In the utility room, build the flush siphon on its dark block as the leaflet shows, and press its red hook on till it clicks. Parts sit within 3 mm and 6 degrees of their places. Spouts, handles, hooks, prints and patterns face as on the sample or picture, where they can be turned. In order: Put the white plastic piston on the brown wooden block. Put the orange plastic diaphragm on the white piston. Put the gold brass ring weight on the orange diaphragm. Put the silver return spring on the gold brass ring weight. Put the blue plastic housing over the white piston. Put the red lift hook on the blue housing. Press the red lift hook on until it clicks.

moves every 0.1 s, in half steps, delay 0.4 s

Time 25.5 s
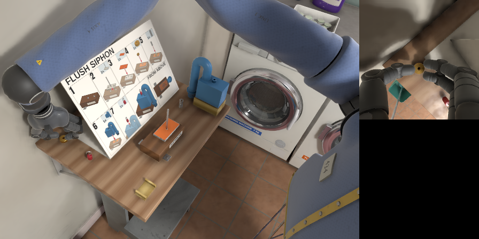C549 R420702400502597526597492523013t500481658i515517660m485518660e507569420

Rt500492500i500508500m500507500
Ri500507500m500506500
hold
hold
hold
R502496496499500501500
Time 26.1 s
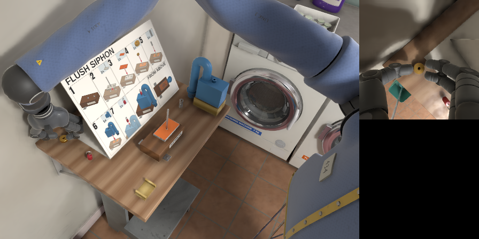C549 R420702400502597526597492523029t500473658i515525660m485525660e507569420

R502496496490506501500
R502498496484512501500
R501502499486510502500
R502504496489506502500
R502506496493502501500
R502510496496500501500
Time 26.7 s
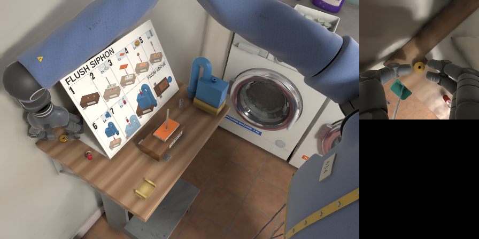C549 R420702400503598520598493519032t500472658i515526660m485527660e508570425

R500510497496500501500
R501510499
hold
hold
Rt500503500i500499500m500499500
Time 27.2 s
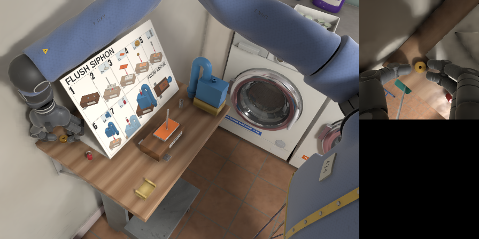C549 R420705399502599513598496517032t500472658i515526660m485527660e509573430

Rt500507500i500495500m500495500
hold
Rt500504500i500495500m500495500
Rt500502500i500495500m500495500
hold
Rt500499500i500499500m500499500
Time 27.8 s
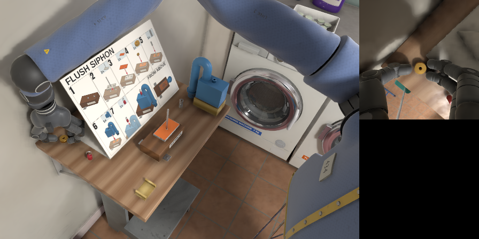C549 R420706399502599512598496517026t500476658i515524660m485524660e509573430

Rt500500499i500498499m500498499
Ri500499499m500499499
R500498492500502500500
R502498482500506500500t500501500i500499500m500499500
R502496476499508501500
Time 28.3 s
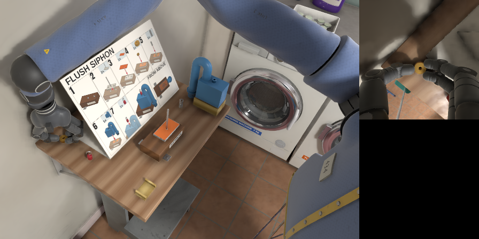C549 R420706399502599512598496517018t500478658i515519660m485519660e509573430

R501496475499508501500
R501498477500508500500t500501500i500498499m500499500
R502498479500508500500
R502498485
hold
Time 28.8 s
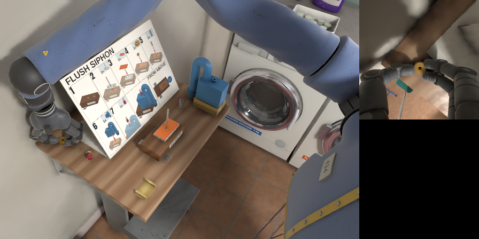C549 R420706396502599511599497513017t500479658i515518660m485518660e509574430

Rt500501500
hold
hold
Ri500499500
Rt500499500i500501500
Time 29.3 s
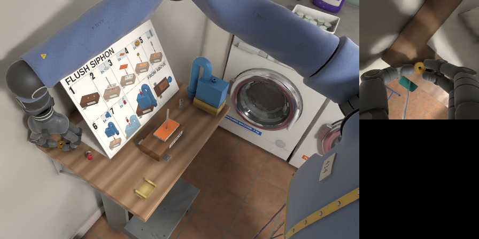C549 R420706393502599511600497508016t500479658i515518660m485518660e508575428

Rt500498500i500502500m500502500
Rt500496500i500503500m500503500
Rt500496500i500505500m500505500
Rt500494500i500507500m500508500
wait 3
Rt500500501
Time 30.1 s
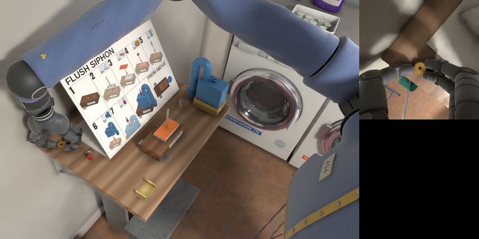C549 R420706393503599511600497508024t500475658i515522660m485521660e508575428

R501498499496500501500t500500501
R501498499490500501500
R503498500487500504500
R504498502487500504500
R504500499489500502500
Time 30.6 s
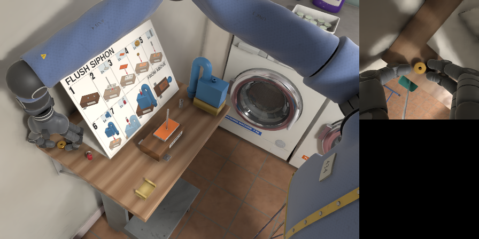C549 R420706393502599510600497508033t500472659i515527660m485527660e508575429

R503502497
R502502496
hold
hold
Ri500499500
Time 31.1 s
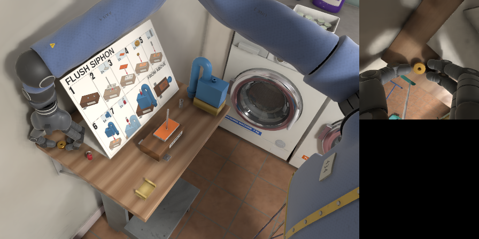C549 R420707393500600500600500509033t500472659i515527660m485527660e512577437

Rt500505500i500495500m500496500
hold
Ri500495500m500496500
Rt500503500i500495500m500496500
Ri500495500m500496500
Rt500502500i500495500m500496500
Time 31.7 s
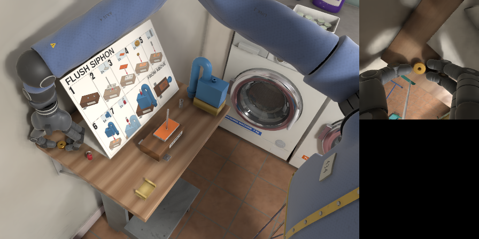C549 R420707393500600500600500509026t500475658i515523660m485524660e512577438

Rt500499500i500495500m500496500
Rt500498500i500501500m500496500
Rm500496500
Rm500496500
Rt500502500i500498500m500501500
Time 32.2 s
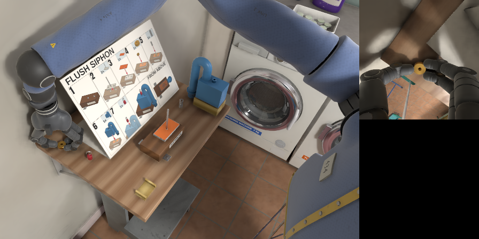C549 R420707393500600500600500509018t500477658i515517660m485518660e512577438

Rt500504499i500496499m500501500
Rm500500499
Rt500504499m500498499
Rt500502500i500498500m500499500
hold
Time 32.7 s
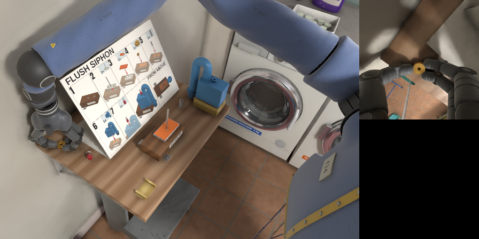C549 R420707393500600500600500509018t500477658i515517660m485517660e512577437

hold
R500494497t500502499i500497499
R500486497t500503499m500498499
R502478496
R500474494
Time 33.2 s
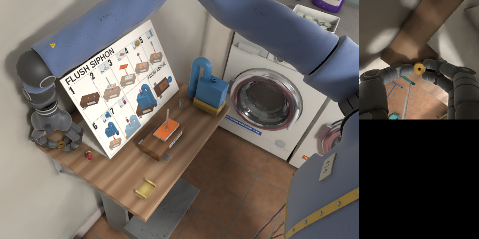C549 R420707393500600500600500509017t500478658i515517660m485517660e512577437

R500480494
hold
R500496497
hold
hold
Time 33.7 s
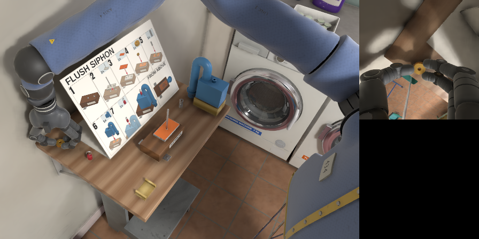C549 R420703392500600500600500509016t500478658i515517660m485517660e512575437

R503486494506506500500
R505474487517514498500
R506466480524518494500e471476421
R508466479529518493500
R515464478526520493500
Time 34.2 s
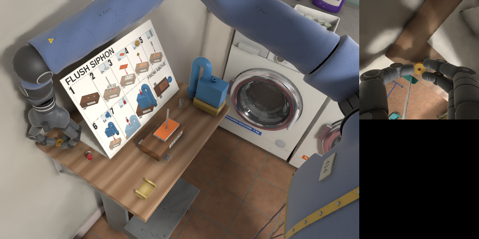C549 R420702392500600502600500507016t500478658i515517660m485517660e512574436

R524466475523520492500i500496498e476482418
R539466469520522492500e484466414
R557466456519524491500e492452409
R571466448514524492500e503452432
R581470444507518496500e513456469
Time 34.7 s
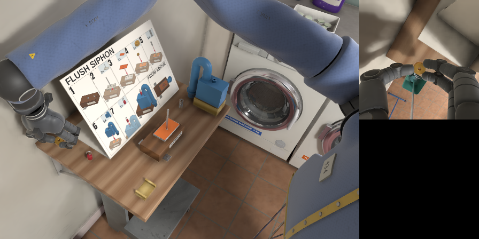C549 R424694388508597522599494489016t500478658i515517660m485517660e506567417

R589470445501514499500e523448490
R593470447497512500500e527452508
R593468447493510501500e530462532
R594464449490508504500
R595460461488508505500
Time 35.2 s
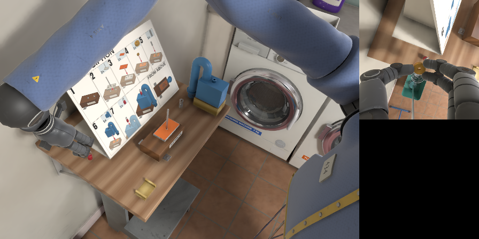C549 R443686375517594530595493470016t500478658i515517660m485517660e509552405

R597458478487510507500
R597458505484510506500
R592458532484510506500e577480622
R584462556486510508500e588484625
R576466571486510508500e595494627
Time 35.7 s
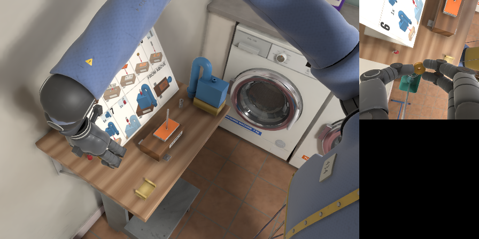C549 R467677365513597521593495463016t500478658i515517660m485517660e521542420

R569470578487508507500e600502626
R565472582488508508500e606508617
R563478580490506507500e606514609
R559484576493504504500t500502500m500498500e601518595
R551490564494502503500e583534584
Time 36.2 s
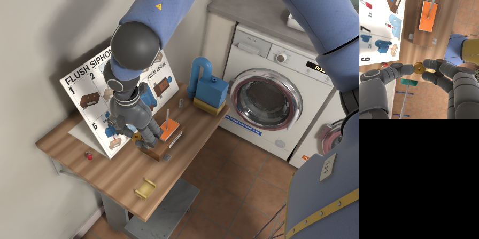C549 R488668380506599508590498456016t500478658i515517660m485517660e545537453

R540494553497500503500e568538571
R529496541499500501500e550528552
R522498526499500501500e538516533
R512498513
hold
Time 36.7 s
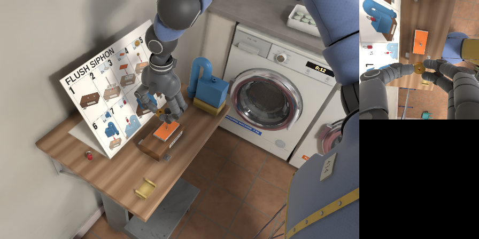C549 R502664400501600501588500453016t500478659i515517660m485516660e570543477

hold
R501498499
R507508510
R511518520
R509520519
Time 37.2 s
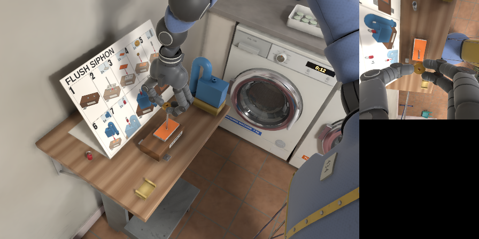C549 R505665404500600500588500453016t500478659i515517660m485516660e575545481

R504518507
R501518499
R502522496
R502538496
R501556499e480532508
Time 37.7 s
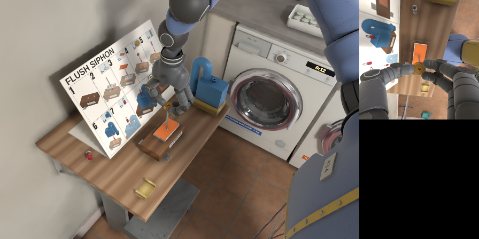C549 R507669408500600500588500453016t500478659i515517660m485516660e576548484

R501568499e477536508
R503568497e477538508
R503556497t500503499m500498499
R500540497i500497499
R502526496
